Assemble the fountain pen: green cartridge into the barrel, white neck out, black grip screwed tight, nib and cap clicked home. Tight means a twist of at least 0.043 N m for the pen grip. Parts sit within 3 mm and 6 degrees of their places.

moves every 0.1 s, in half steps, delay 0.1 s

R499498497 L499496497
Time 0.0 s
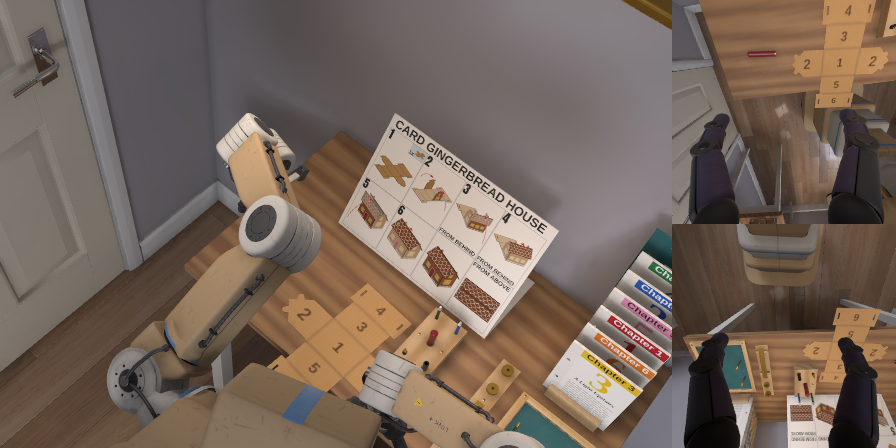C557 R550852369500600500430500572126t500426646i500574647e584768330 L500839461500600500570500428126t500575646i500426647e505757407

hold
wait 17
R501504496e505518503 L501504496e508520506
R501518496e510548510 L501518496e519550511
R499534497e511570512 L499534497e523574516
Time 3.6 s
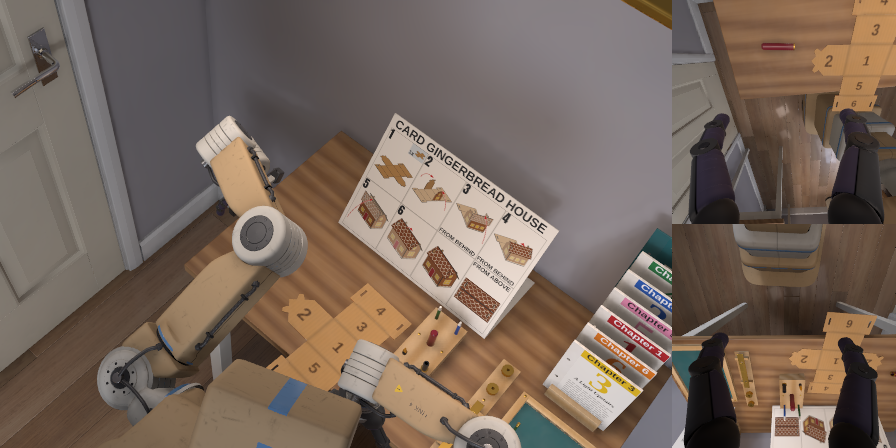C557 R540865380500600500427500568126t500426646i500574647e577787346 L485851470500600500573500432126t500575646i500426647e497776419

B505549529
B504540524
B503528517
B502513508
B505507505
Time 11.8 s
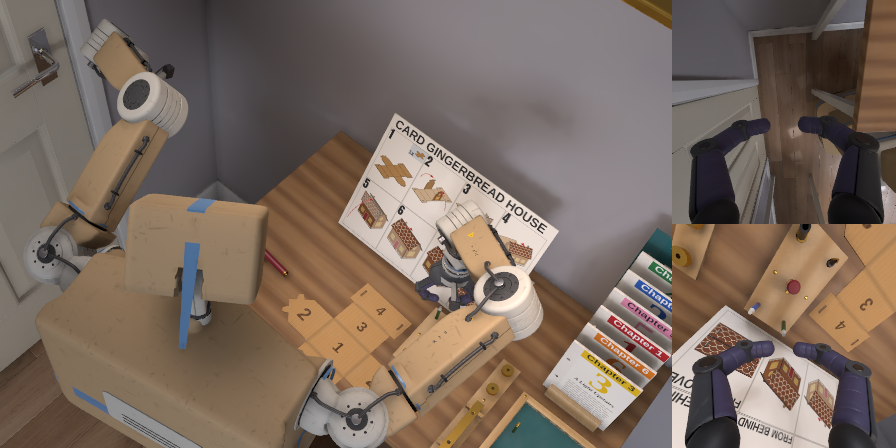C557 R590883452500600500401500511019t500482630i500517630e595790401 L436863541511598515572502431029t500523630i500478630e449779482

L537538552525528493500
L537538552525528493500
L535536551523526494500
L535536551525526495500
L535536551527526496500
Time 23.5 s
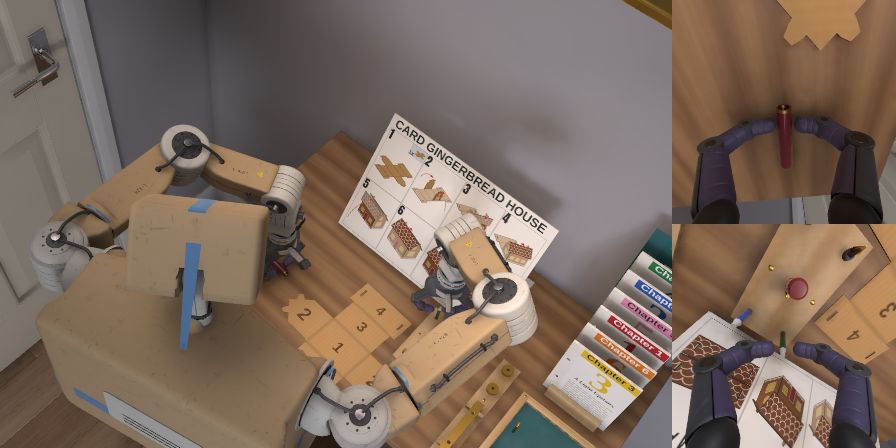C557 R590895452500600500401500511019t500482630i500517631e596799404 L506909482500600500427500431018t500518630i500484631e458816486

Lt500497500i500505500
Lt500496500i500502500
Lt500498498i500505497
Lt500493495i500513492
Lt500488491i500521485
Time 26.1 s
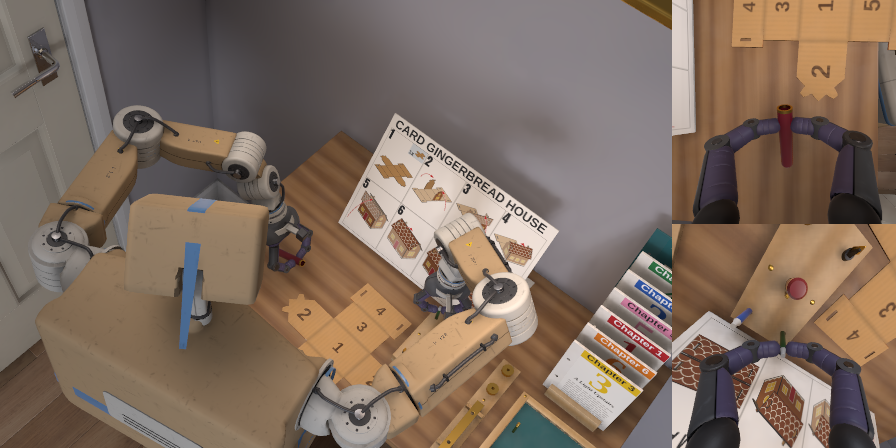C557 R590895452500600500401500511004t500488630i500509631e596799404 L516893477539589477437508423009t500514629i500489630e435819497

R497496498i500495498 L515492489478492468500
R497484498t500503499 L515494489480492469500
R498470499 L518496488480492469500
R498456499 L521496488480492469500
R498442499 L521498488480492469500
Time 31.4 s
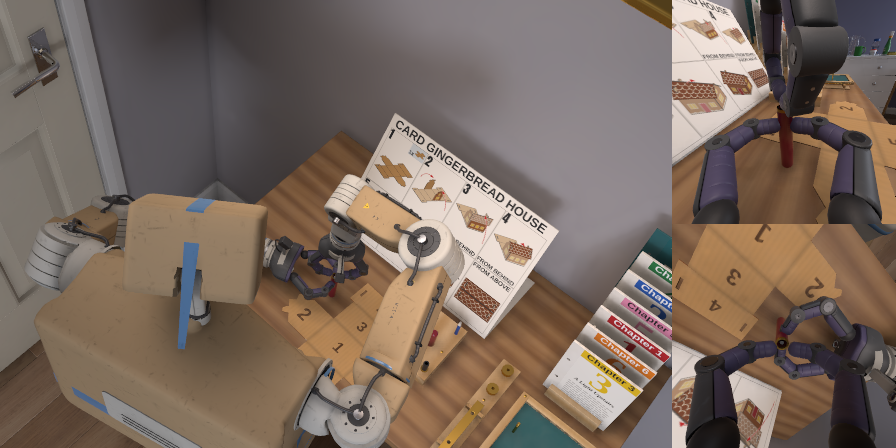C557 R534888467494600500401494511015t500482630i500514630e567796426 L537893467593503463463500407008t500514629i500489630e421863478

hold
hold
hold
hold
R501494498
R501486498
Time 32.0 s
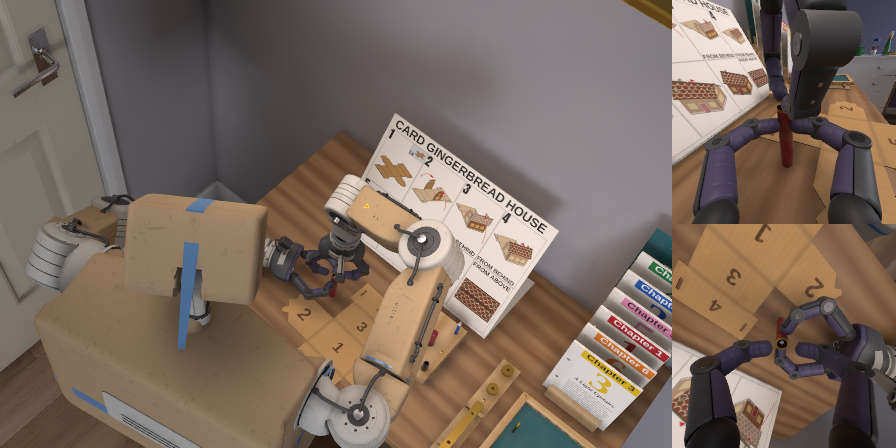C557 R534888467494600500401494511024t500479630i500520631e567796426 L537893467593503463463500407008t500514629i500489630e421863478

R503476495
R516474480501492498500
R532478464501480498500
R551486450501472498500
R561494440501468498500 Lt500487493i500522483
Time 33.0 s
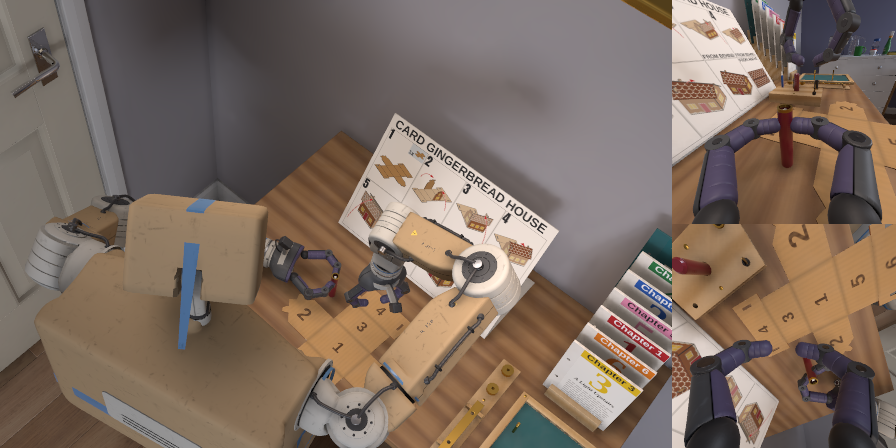C557 R556882447496600500404496473024t500479630i500520631e588787408 L537893467593503463463500407008t500514629i500489630e421863478

R563496437499466497500
R566496436499466497500
R562496438499466497500
R557502442501468496500
R550514449501470496500
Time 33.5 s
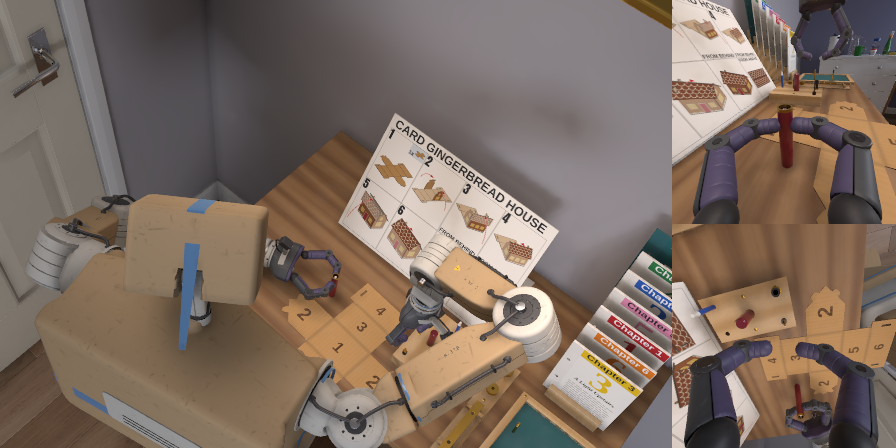C557 R574881430498600500418498442024t500479630i500520631e601786389 L537893467593503463463500407008t500514629i500489630e421863478

R529540469499482497500
R512564486498494499500e510548510
R502562497e508556517
R498548499e505552513
R497534498e503536509
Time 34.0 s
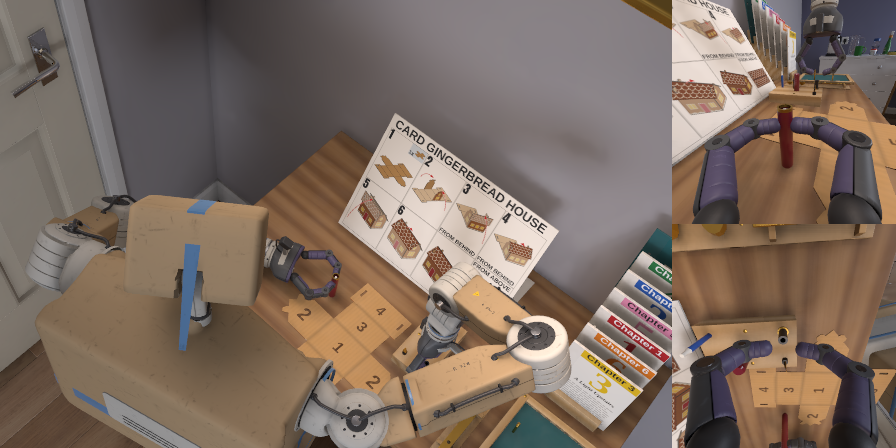C557 R582894422499600500428499431024t500479630i500520631e606796383 L537893467593503463463500407008t500514629i500489630e421863479

R498524499
R498512499
hold
hold
hold
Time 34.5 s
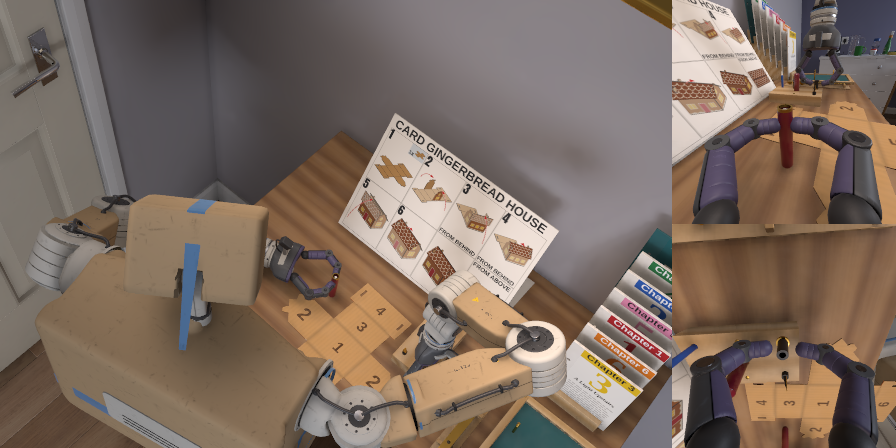C557 R582900422500600500427500431024t500479630i500520631e607802384 L537893467593503463463500407008t500514629i500489630e421863478

hold
R497498501
R494496501
R494496501
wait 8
Rt500505500i500495500
R501498498
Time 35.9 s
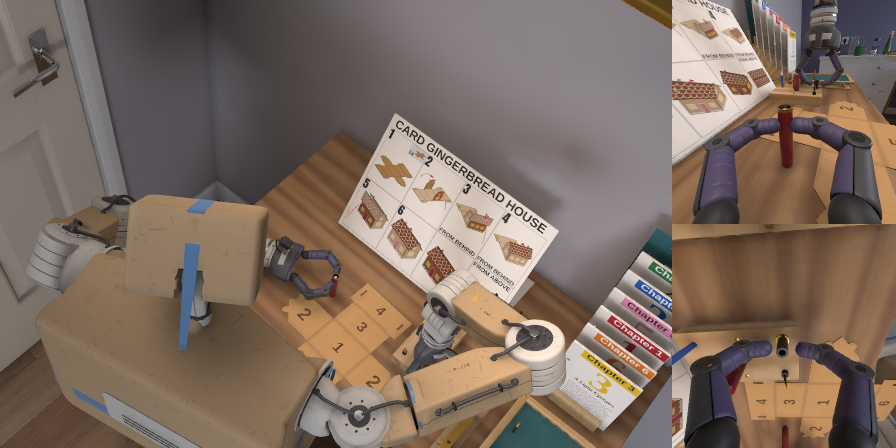C557 R581900423499600500427500431024t500479630i500520631e607802385 L537893467593503463463500407008t500514629i500489630e421863478

Rt500505500i500495500
Rt500503500i500495500
Rt500503500i500495500
Ri500495500
Rt500503500i500498500
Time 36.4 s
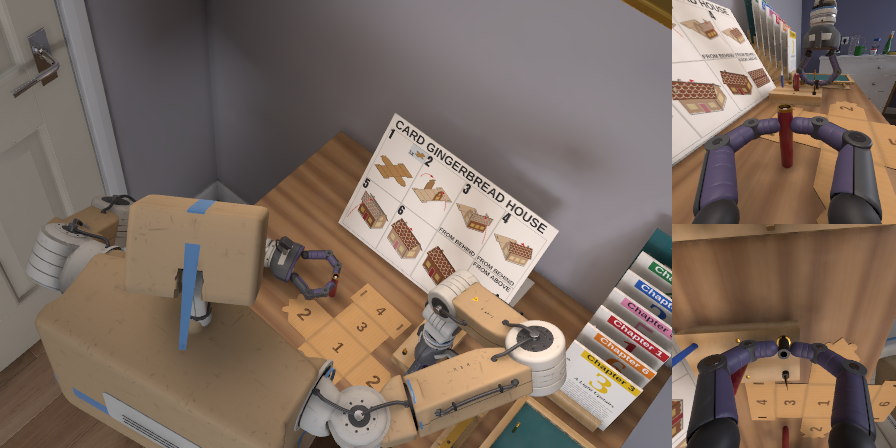C557 R582900422499600500427500431011t500486630i500513631e607802384 L537893467593503463463500407008t500514629i500489630e421863478

Rt500501498i500496497
Rt500504497i500492495
R498494499t500506495i500488492
R498484499i500489494
R497470498t500507496
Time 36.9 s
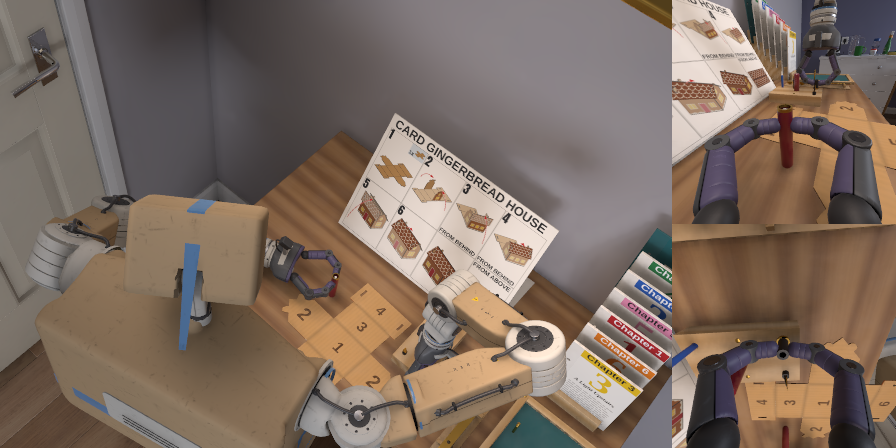C557 R582900422500600500427500431007t500487629i500511630e607802384 L537893467593503463463500407008t500514629i500489630e421863478

R497444498t500507497
R497424501500496500500
R488424511498480499500
R475432522498456499500
R463460533498426499500e475468543
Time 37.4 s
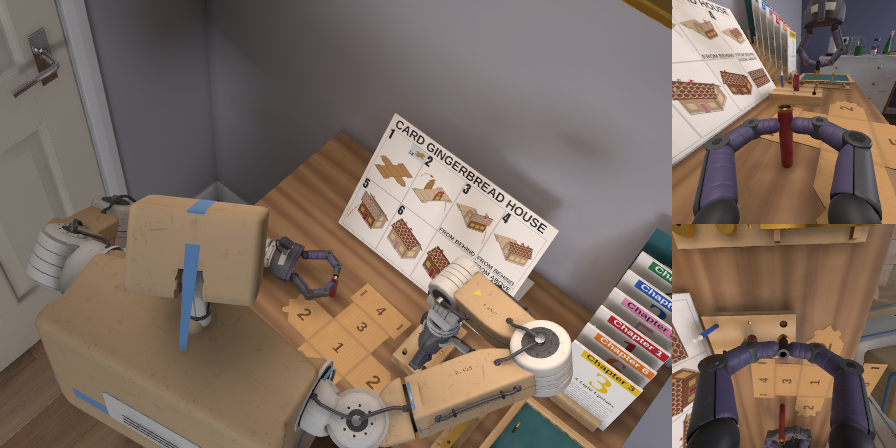C557 R581885423500600501432500427007t500487629i500511630e606793382 L537893467593503463463500407008t500514629i500489630e421863478

R453484543500404500500e470478557
R448496547500394500500e466486564
R446498547500392500500e460488565
R447498549500392500500e457488563
R448498547500394500500
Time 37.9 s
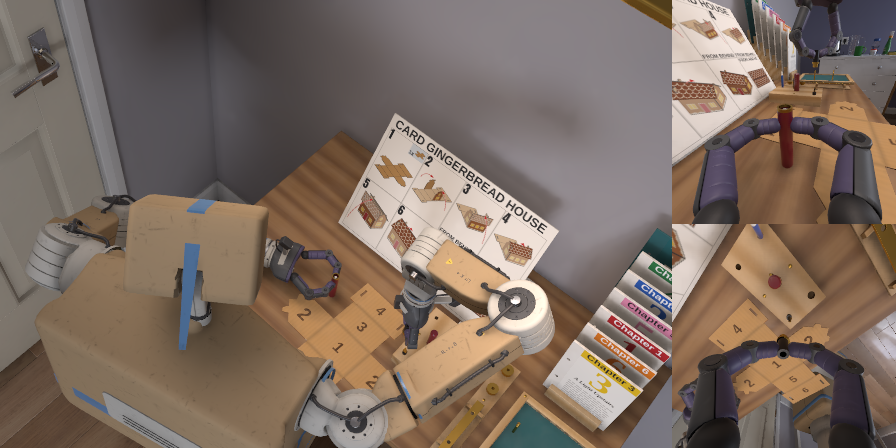C557 R569880435500600500513500401007t500487629i500511630e597787396 L537893467593503463463500407008t500514629i500489630e421863478

R447498549502390501500
R450498548502392501500
R451500546502394501500
R448500547503392502500e446490543
R448498547503392502500
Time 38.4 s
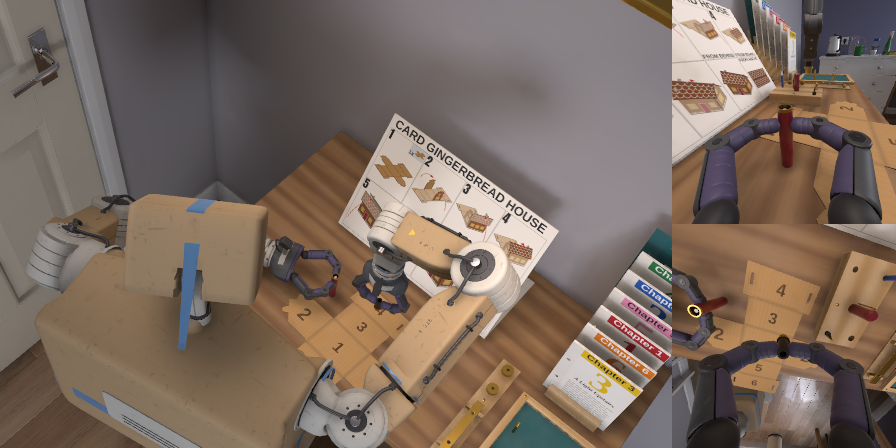C557 R555881449500600499591500459007t500487629i500511630e584785411 L537893467593503463463500407008t500514629i500489630e421863478

R449498545504392501500
R449498545504394501500
R452498545503396502500
R457498541503406502500
R465500534502420501500
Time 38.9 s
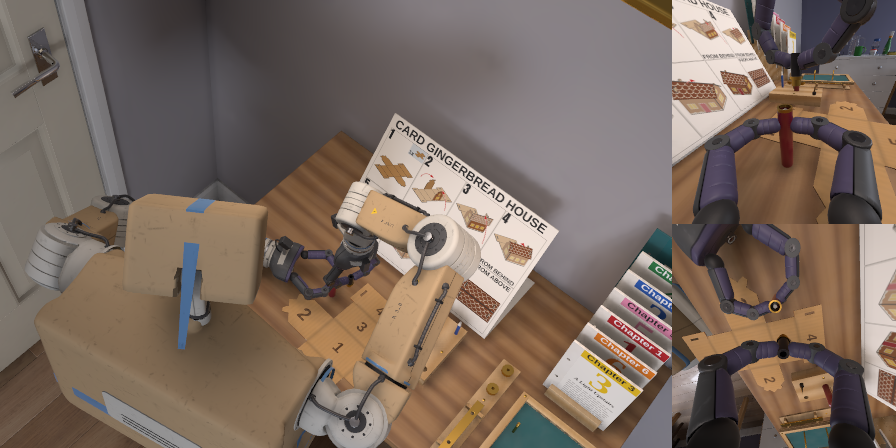C557 R541881462498600501583501556007t500487629i500511630e568782421 L537893467593503463463500407008t500514629i500489630e421863478

R476506520502448501500
R490512508502478501500
R497508501502494501500
hold
hold
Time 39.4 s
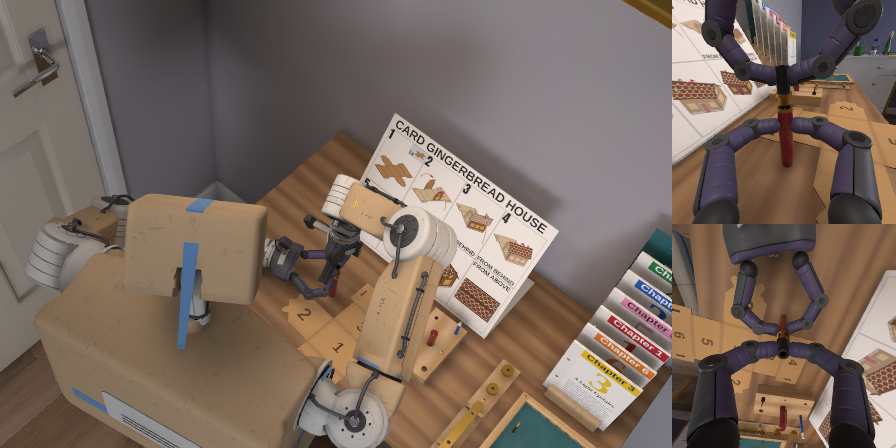C557 R535883467497600500553501585007t500487629i500511630e561784424 L537893467593503463463500407008t500514629i500489630e421863478

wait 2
R502498497
R503498495
hold
Lt500488494
hold
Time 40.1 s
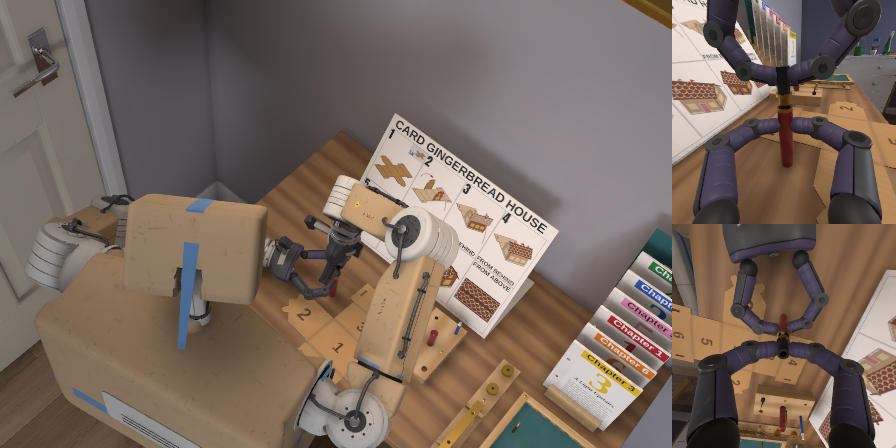C557 R536883467497600501553501585007t500487629i500511630e561784424 L537893467593503463463500407008t500514629i500489630e421863478

hold
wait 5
R498500496501500498500
R497502498502500497500
hold
R498500499
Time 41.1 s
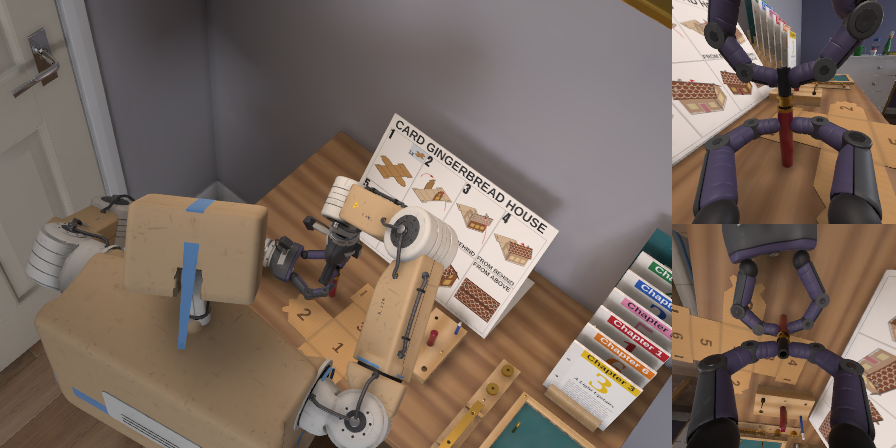C557 R535884467498600501553500585007t500487629i500511630e561784424 L537893467593503463463500407009t500514629i500489630e421863478

R499502497
R499502497
R499502497
R499502497
hold
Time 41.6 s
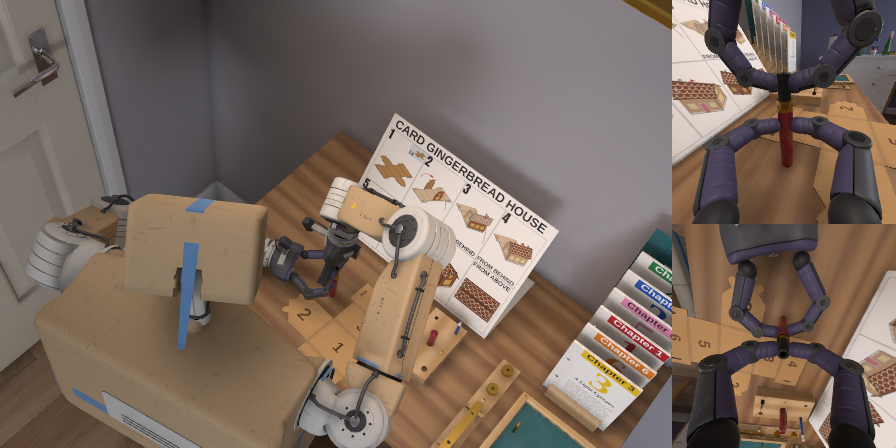C557 R535885467499600502553499585007t500487629i500511630e560784425 L537893467593503463463500407009t500515629i500489630e421863478

hold
R502500497498536499500
R502500497498574499500
R501500498499596502500
R501500498499610502500
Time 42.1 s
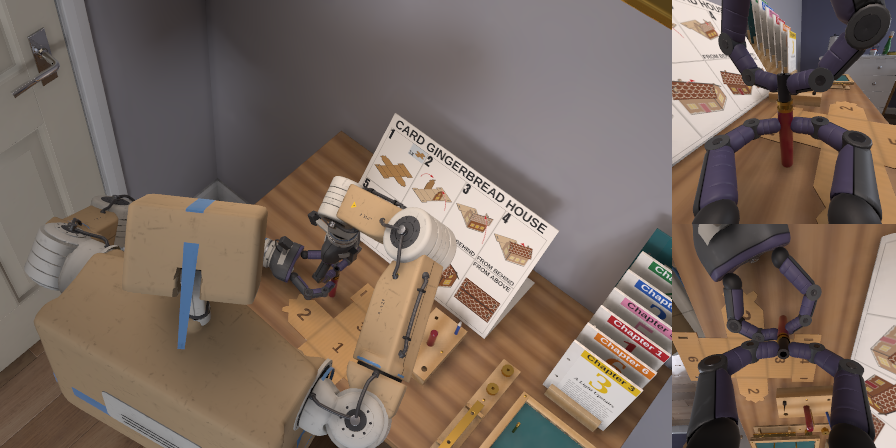C557 R535885467499600501580500561007t500487629i500511630e561786425 L537893467593503463463500407009t500514629i500489630e421863478

R501500496497614501500
R501500496497614501500
R501500496498614499500
R499500497498614499500
R499500497499616502500
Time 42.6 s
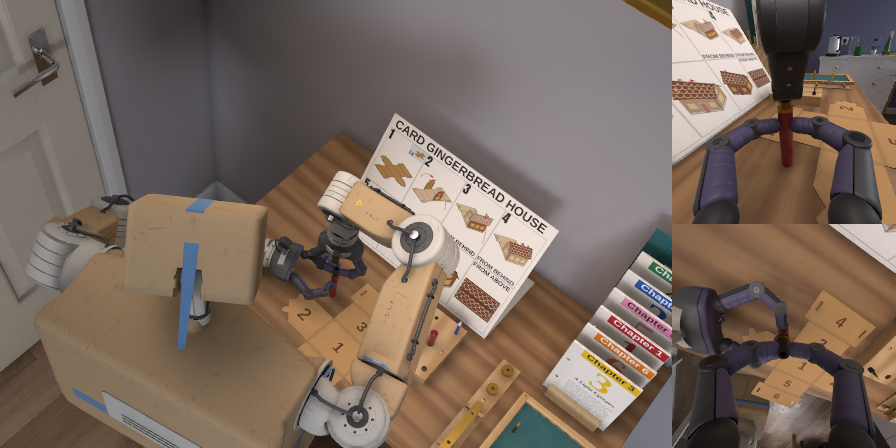C557 R535885467499600500592500460007t500487629i500511630e564792426 L537893467593503463463500407009t500515629i500489630e421863478

R499500497499616502500e501512503
R501500496497612501500e496502502
R499500497498614499500e496502502
R499500497498614499500e499504502
R499500497499614502500e499506502
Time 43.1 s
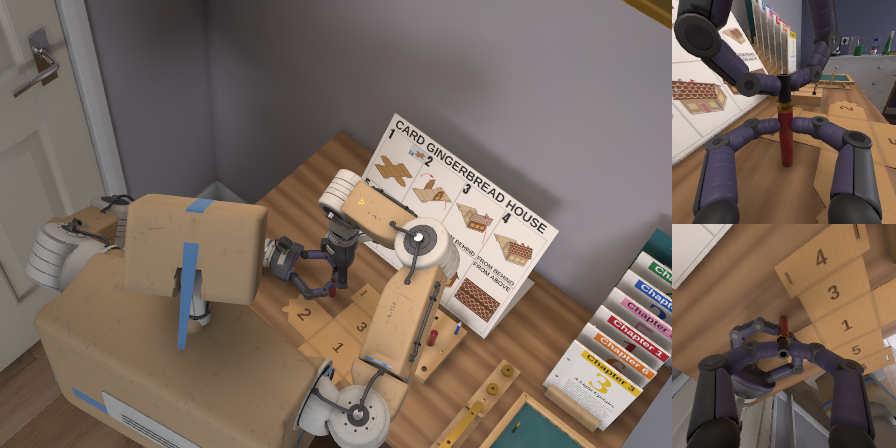C557 R535885467499600500507500400007t500487629i500511630e566795426 L537893467593503463463500407009t500515629i500489630e421863478

R499500497499614502500e500500500
R499500497499614502500
R499500497497614501500e499504502
R499500497497612501500e496502502
R499500497498612499500e499504502
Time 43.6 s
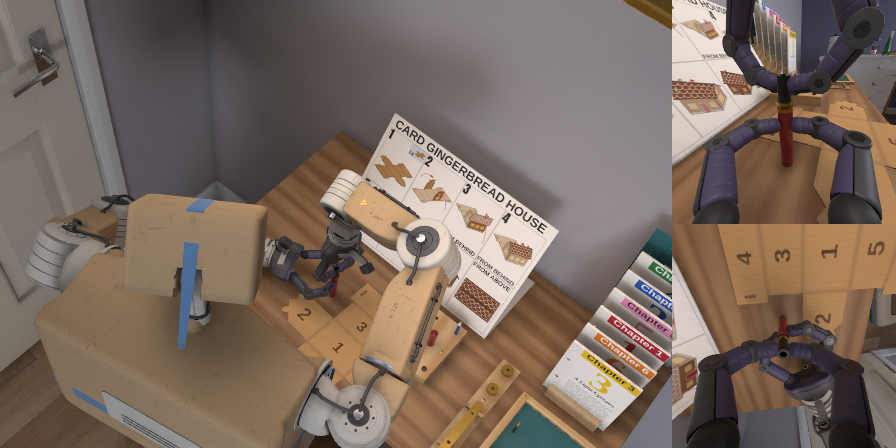C557 R535885467498600500415498447007t500487629i500511630e566796426 L537893467593503463463500407009t500515629i500489630e421863478

R499500497499612502500e500502500
R501500498499616502500e503504499
R501500498499614502500e500500500
R501500498497614501500
R501500498497612501500e499504502
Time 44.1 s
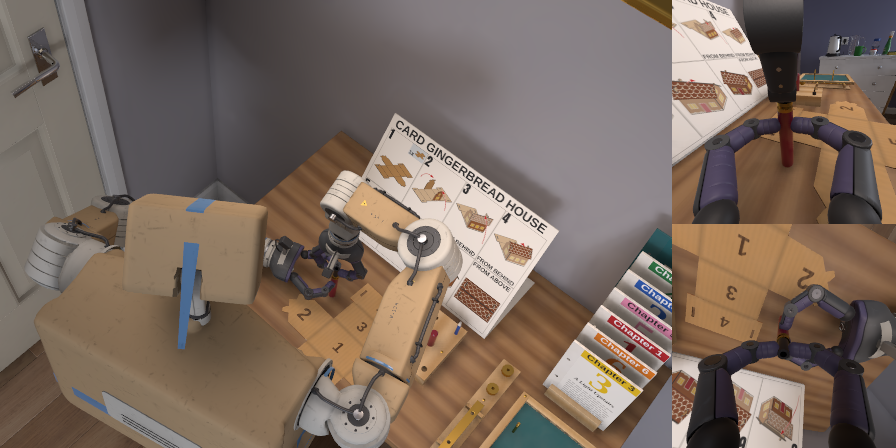C557 R535885467498600501413497549007t500487629i500511630e567795426 L537893467593503463463500407009t500515629i500489630e421863478

R501500498499614502500e497498501
R499500497500610500500e496502502
R501500498498602499500
R501500498499584502500
R499500497499550502500
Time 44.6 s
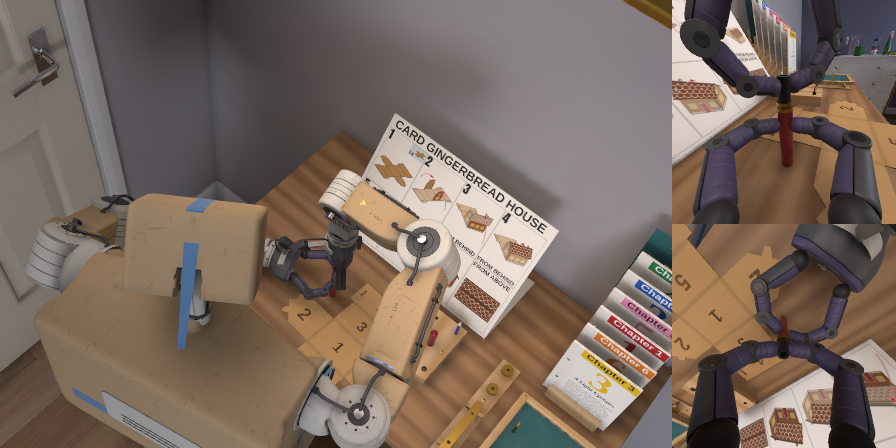C557 R535885467499600501495499600007t500487629i500511630e566796426 L537893467593503463463500407009t500514629i500489630e421863478

R501500496500518500500
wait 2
Rt500505498i500491496
R501498498t500502499i500497499
Rt500499500i500501500
Rt500497500i500503500
Rt500495500i500505500
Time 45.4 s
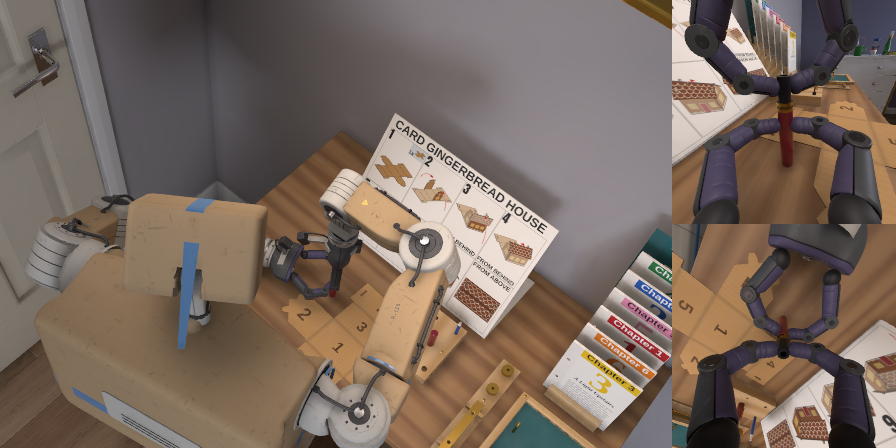C557 R535885467499600501511499599009t500486630i500512630e567798426 L537893467593503463463500407009t500515629i500489630e421863478

Rt500494501i500507500
Rt500496500i500505500
hold
R499498497500494500500
R499498497500464500500
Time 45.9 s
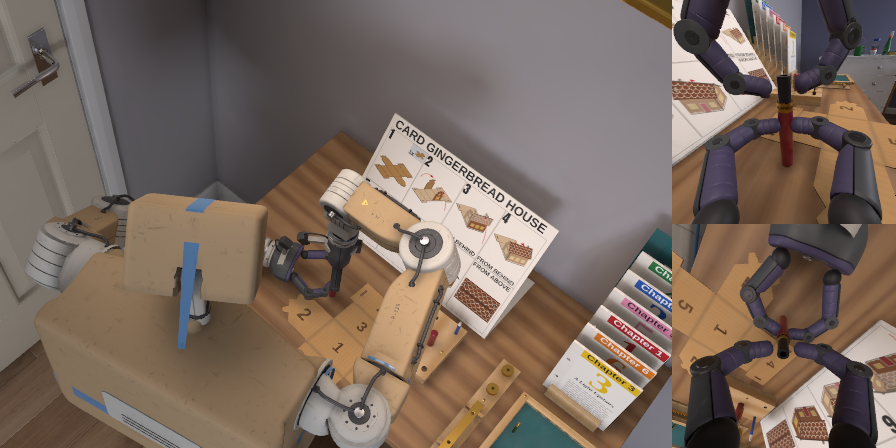C557 R535885467499600501510499600021t500481630i500518630e567798426 L537893467593503463463500407009t500515629i500489630e421863478

R501496498500432500500e490484500
R499496497501408498500
R498496499503394499500
R499498497503392499500e488478499
R498498496501388498500
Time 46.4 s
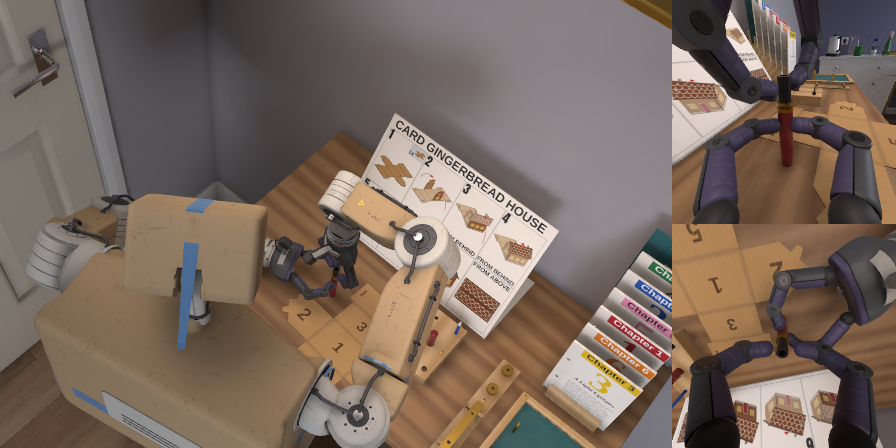C557 R535885467498600501439498579021t500480629i500518630e566794426 L537893467593503463463500407009t500515629i500489630e421863478

R499496497501388498500
R501498496502390501500
R501498496502390501500e488478497
R501496496503388499500
R501496496503392499500
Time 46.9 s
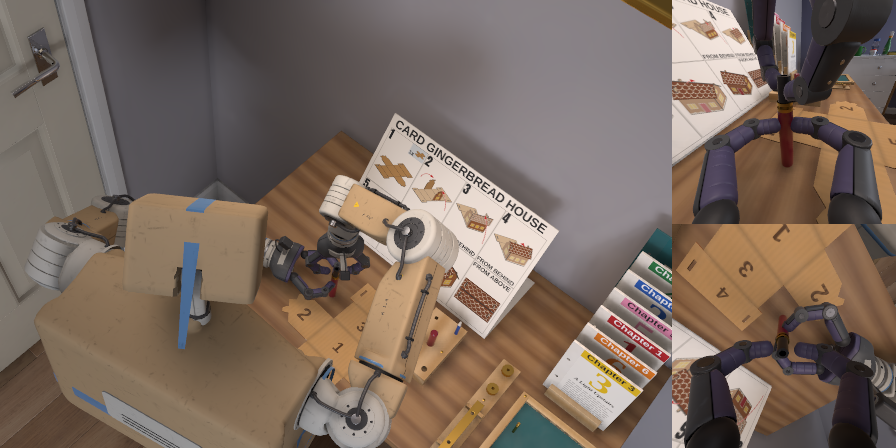C557 R535885467498600500401498484021t500480629i500519630e562788425 L537893467593503463463500407009t500515629i500489630e421863478

R501498496503392499500
R501498496501390498500e490494500
R501498496501390498500e496502502
R501498498503390499500e502504501
R501496498503390499500e500500500
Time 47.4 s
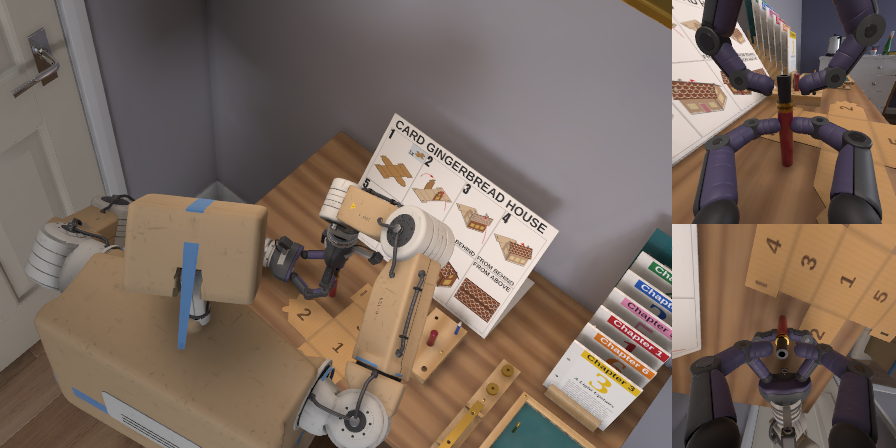C557 R535885467498600500463499407021t500480629i500519630e560784425 L537893467593503463463500407009t500515629i500489630e421863478

R501498498503388499500e499502502
R501498498503390499500e502504501
R502498497503392499500e502504501
R501498498501388498500e497500501
R501496498501390498500e496502502
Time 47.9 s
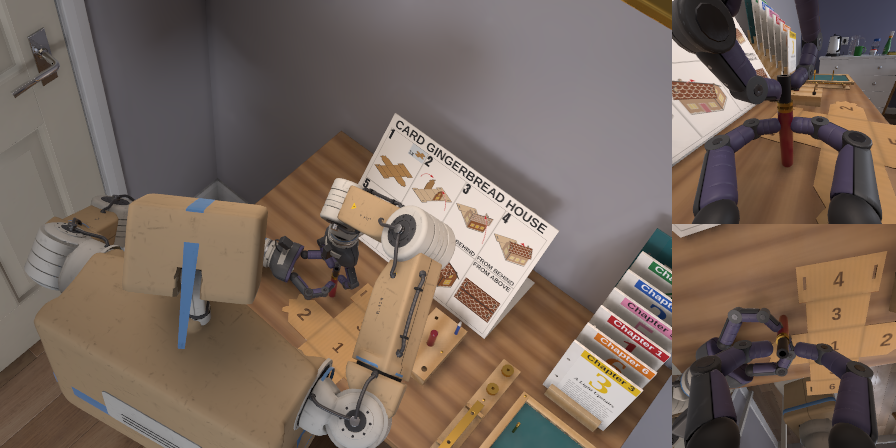C557 R535885467498600500563501422021t500480629i500519630e560784425 L537893467593503463463500407009t500515629i500489630e421863478

R501496498503388499500e501506503
R501498498503392499500e499504502
R501498498503388499500e496502502
R500498500501390498500e499504502
R500498500501392498500
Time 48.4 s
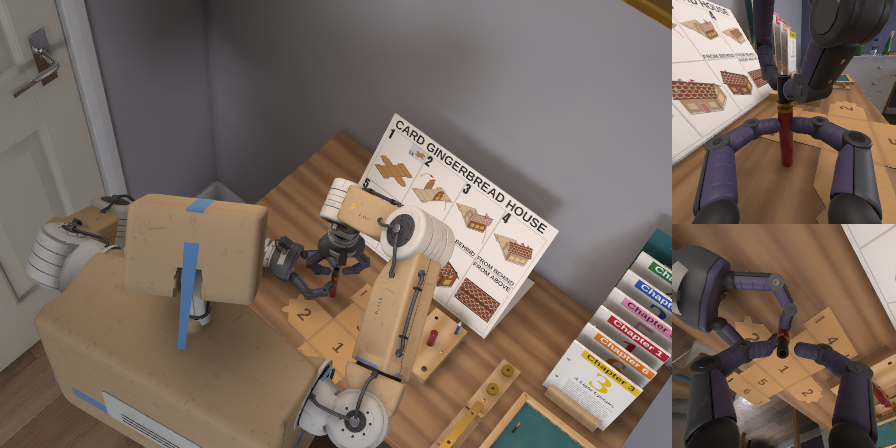C557 R535885467499600501599501517021t500480629i500519630e560784425 L537893467593503463463500407009t500515629i500489630e421863478

R498498499502402501500
R499496497502416501500
R501498496500452500500
hold
R499498497500498500500
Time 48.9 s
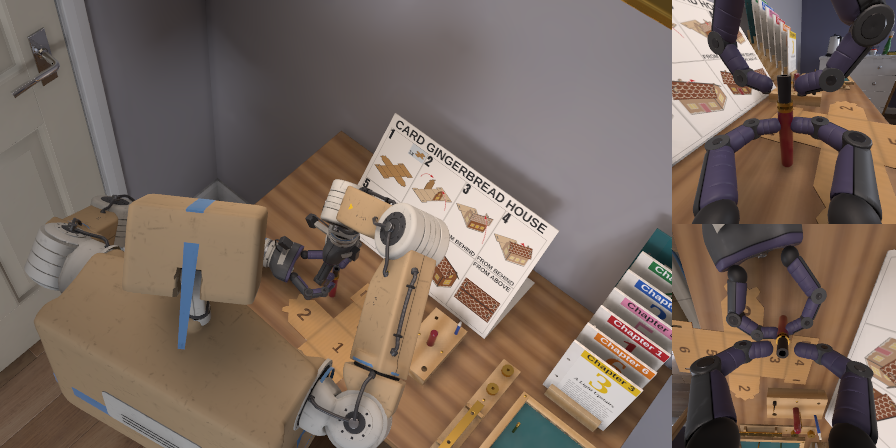C557 R535885467499600500564501577021t500480629i500519630e557782425 L537893467593503463463500407009t500515629i500489630e421863478

hold
Rt500506500i500496500
hold
Ri500496500
Rt500503500i500495500
Rt500498500
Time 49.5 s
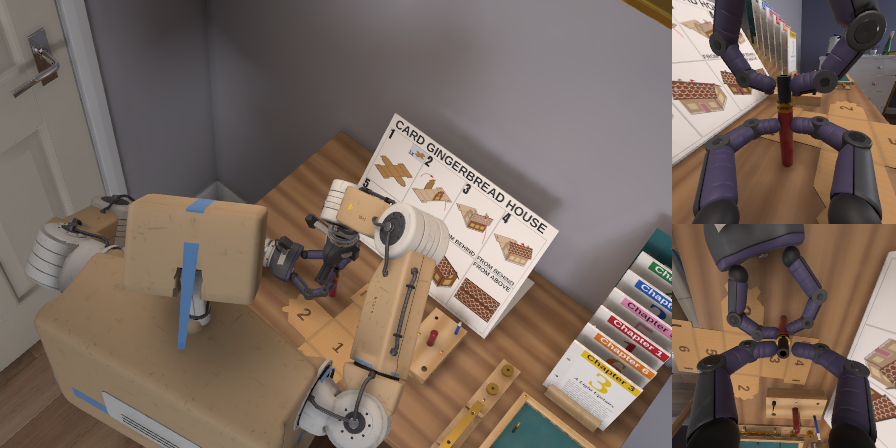C557 R535885467499600500564501577013t500486630i500515630e557782425 L537893467593503463463500407009t500515629i500489630e421863478

Ri500496500
Rt500499500i500499500
Rt500503499i500496498
Rt500507497i500492495
Rt500508496i500489494
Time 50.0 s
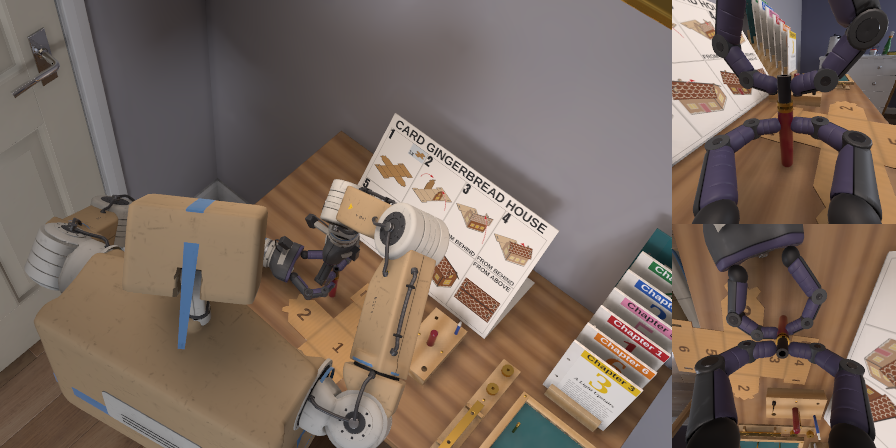C557 R535885467499600500564501577010t500485630i500512630e557782425 L537893467593503463463500407009t500515630i500489630e421863478

Ri500490494
Rt500507497i500489495
hold
Ri500489494
R501498498500506500500
R501498498500536500500
R499498497500568500500
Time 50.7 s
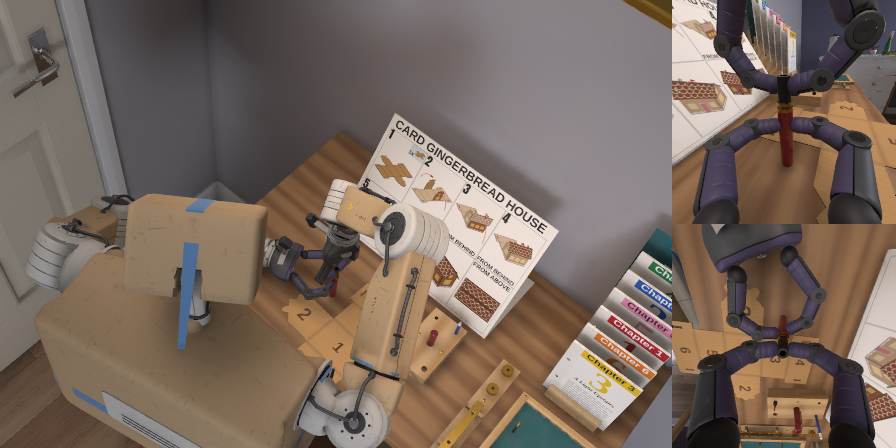C557 R535885467499600500568501573007t500487629i500511630e557782425 L537893467593503463463500407009t500515629i500489630e421863478

R501498496499590502500
R502498497499606502500
R502498497498610499500
R501498496497610501500
R498498496499612502500
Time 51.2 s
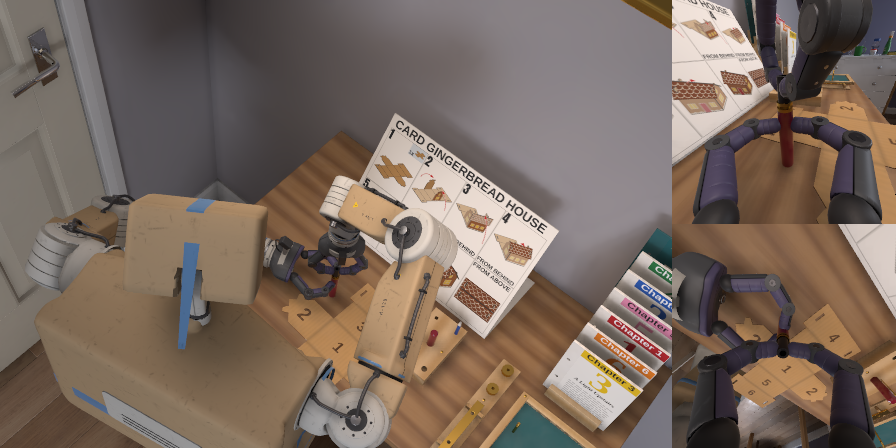C557 R535885467499600500599501489007t500487630i500511630e562787425 L537893467593503463463500407009t500515629i500489630e421863478

R499498497498610499500
R499498497498610499500
R498500496499608502500
R499498497499610502500
R499498497497610501500
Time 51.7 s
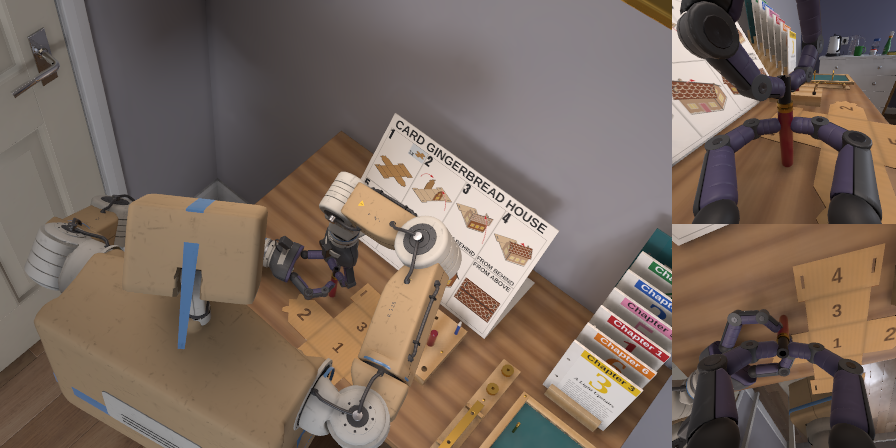C557 R535885467498600500540501408007t500487630i500511630e566793426 L537893467593503463463500407009t500515629i500489630e421863478

R499500497497610501500e498508503
R498500496498612499500e494494501
R498498496498610499500
R498498499499610502500e499506502
R500498500499610502500e497498501
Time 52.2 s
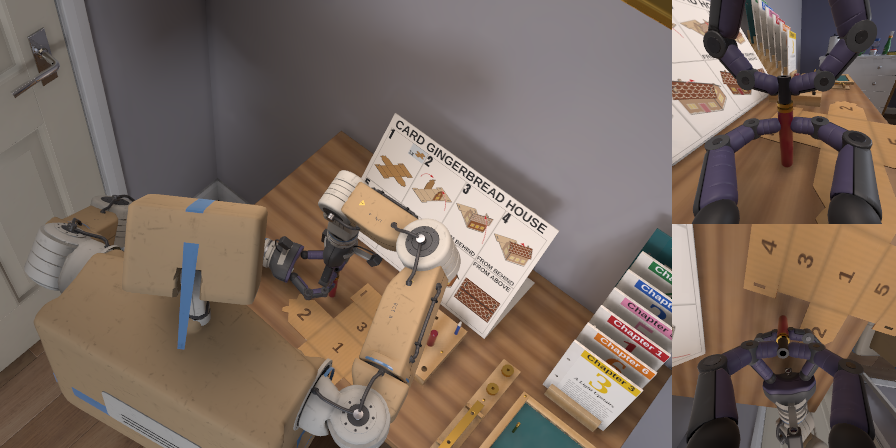C557 R535885467498600500440499420007t500487630i500511630e566796426 L537893467593503463463500407009t500515629i500489630e421863478

R499498497499612502500e497498501
R498498499499610502500e496502502
R500498500497610501500e495506504
R501498498497612501500e496502502
R499498497500610500500e500500500
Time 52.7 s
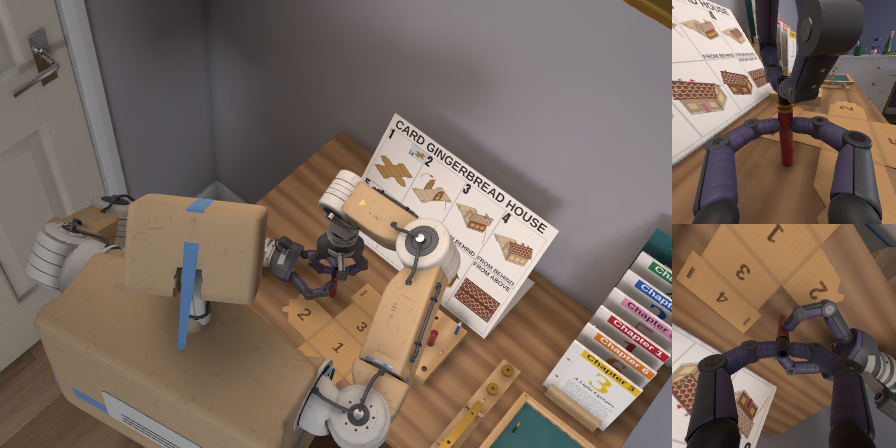C557 R535885467498600500401498513007t500487630i500511630e566796426 L537893467593503463463500407009t500515629i500489630e421863478

R501498498500610500500e496504502
R501498498499612502500e499504502
R501498498499612502500e496502502
R501498498499608502500e497498501
R499498497499600502500
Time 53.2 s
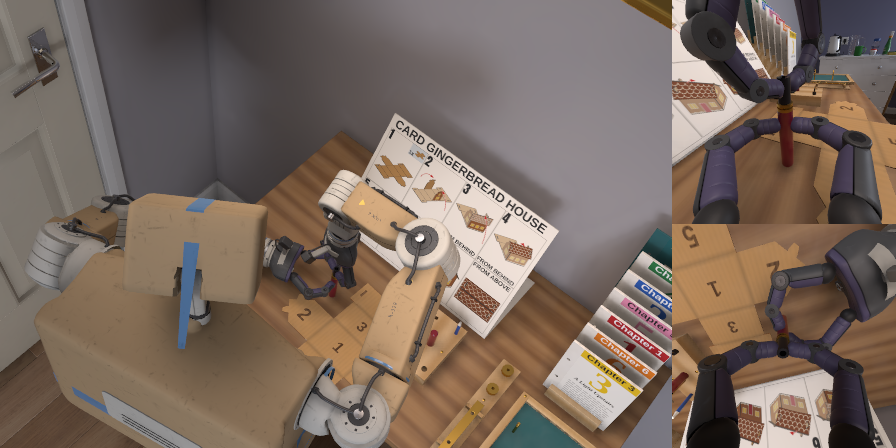C557 R535885467499600501462499593007t500487629i500511630e566796426 L537893467593503463463500407009t500515629i500489630e421863478

R501498498499582502500e502508501
R502498497499548502500
R501498496500518500500
R499498497
hold
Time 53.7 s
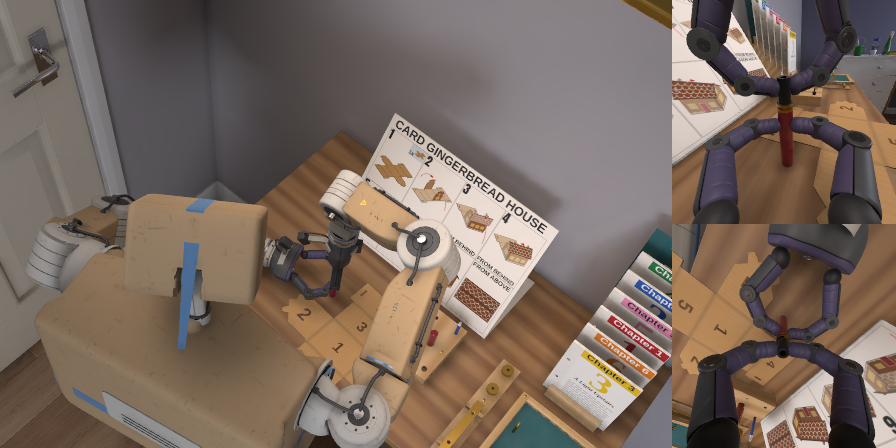C557 R535885467498600501511499599007t500487630i500511630e566796426 L537893467593503463463500407009t500515629i500489630e421863478

Rt500505497i500492496
Rt500502499i500497499
Rt500499500i500501500
Rt500497500i500503500
Rt500495500i500505500
Rt500494501i500507500
Rt500496500
Rt500499500
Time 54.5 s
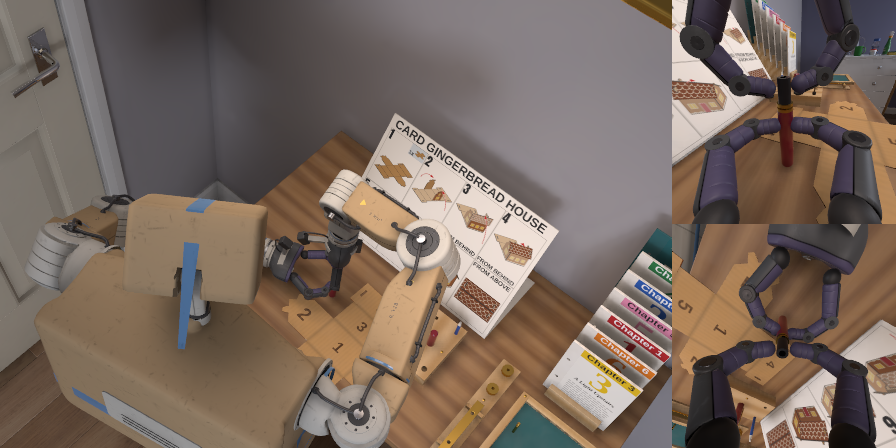C557 R535885467498600501511499599017t500482630i500515630e566796426 L537893467593503463463500407009t500515630i500489630e421863478

hold
hold
R499498497500494500500
R499498497500464500500
R499496497501432498500
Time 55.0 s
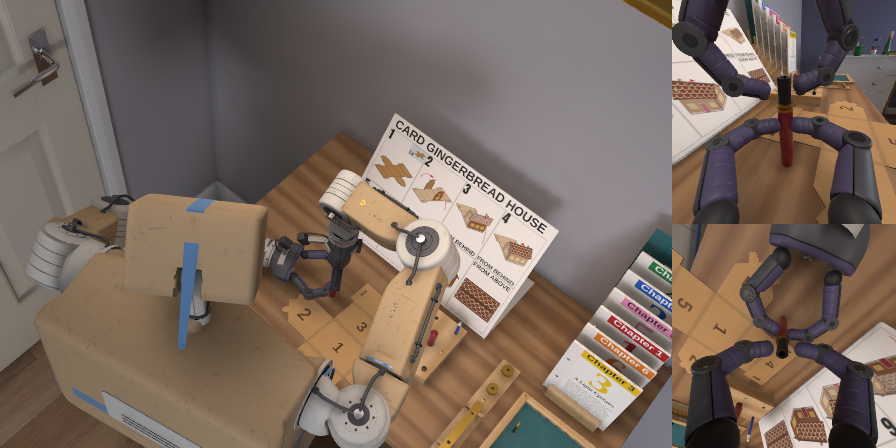C557 R535885467498600501505499600021t500481630i500519630e566796426 L537893467593503463463500407009t500515630i500489630e421863478

R499496497503410499500
R499498497503396499500
R499498497501390498500e486478500
R499496497501390498500
R499498494502390501500e488476497
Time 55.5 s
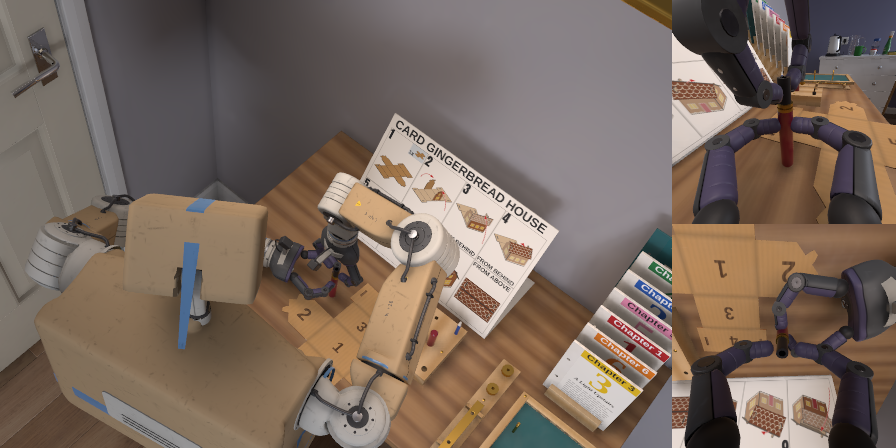C557 R535885467499600501423499564021t500481630i500519630e564792426 L537893467593503463463500407009t500515630i500489630e421863478

R499498494502390501500
R501496496503390499500
R499496497503390499500
R499498497501388498500
R502498497501390498500e492496502
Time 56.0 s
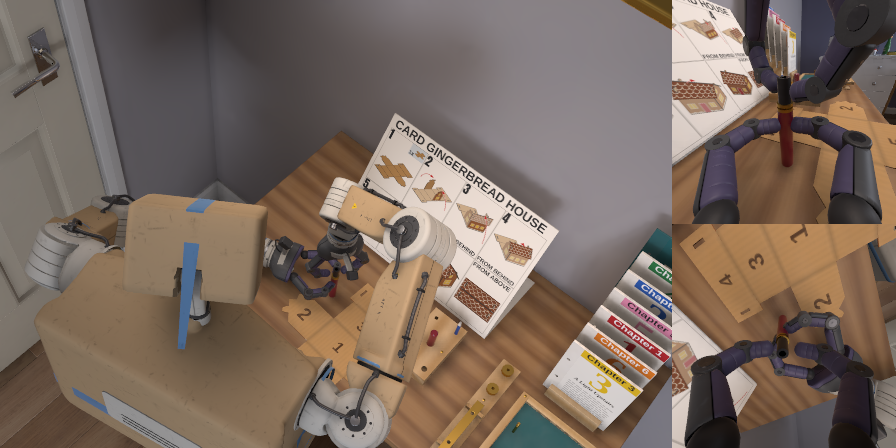C557 R535885467498600501407498464021t500481630i500519630e561786425 L537893467593503463463500407009t500515630i500489630e421863478

R502498497503392499500
R502498497503390499500e502504501
R501496496503390499500
R501496498503388499500e499502502
R501498498501388498500e501506503
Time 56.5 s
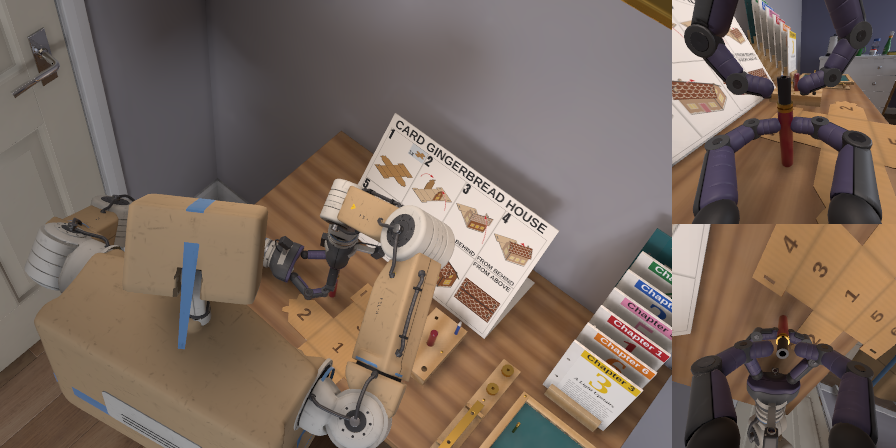C557 R535885467498600501484500401021t500481630i500519630e560784425 L537893467593503463463500407009t500515630i500489630e421863478

R502498497501390498500e501508503
R501498498503390499500e499504502
R501498498503390499500e499502502
R501498498503390499500e501506503
R501498498503390499500e499504502
